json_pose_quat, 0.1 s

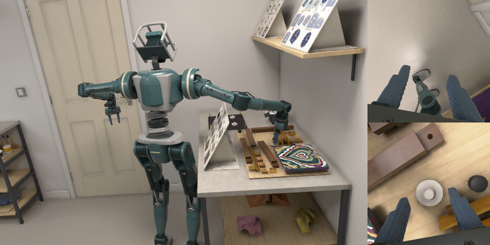R 149 -664 52, -2 24 -97, 100 6 0, 54. L 257 551 81, 0 -1 -100, 81 -58 0, 52. Base. Camera -1507 -819 770, 86 38 -33, 37 -92 -11
{"right": {"position": [0.149, -0.664, 0.052], "rotation": [0.090, -0.681, -0.723, -0.083], "gripper": 0.054}, "left": {"position": [0.257, 0.551, 0.081], "rotation": [0.004, 0.889, 0.458, -0.003], "gripper": 0.052}, "base": [0.000, 0.000, 0.000]}

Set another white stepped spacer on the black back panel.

{"right": {"position": [0.149, -0.660, 0.037], "rotation": [0.088, -0.680, -0.723, -0.083]}}
